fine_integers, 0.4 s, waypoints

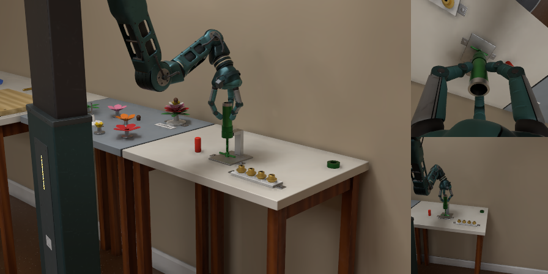R 451 23 156, 0 0 -100, -20 98 0, 28, tips 0 -23 152, 19 11 152, -19 11 152. Base. Camera -654 -1651 663, 50 82 -28, 85 -52 -1
45108,2272,15566,-3078,31238,-52,2842,0,-2336,15189,1878,1084,15189,-1948,1125,15222,0,0,0

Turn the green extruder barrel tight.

45067,2255,15583,-10259,29707,24,3390,0,-2582,15187,2077,1184,15186,-2187,1247,15222,2,0,-3
